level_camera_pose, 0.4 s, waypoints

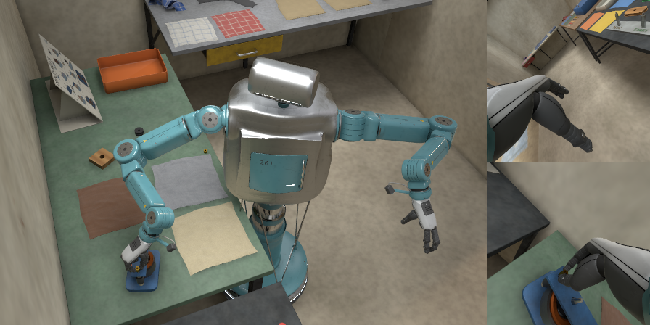R -304 1388 805, 1 100 0, -89 0 -45, 1, tips 17 36 124, 16 59 125, 6 45 62. L 585 1229 845, 0 100 0, -44 0 90, 96, tips 15 12 123, 21 -106 124, 4 -106 125. Base. Camera 1512, 2 73 68, 100 -3 0
R424847451501600500411500455001t500500500i500500500m500500500 L646807461500600500456500590096t500500500i500500500m500500500 B500500500

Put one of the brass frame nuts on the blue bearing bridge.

R424848451500600499400500491000t502512496i501489496
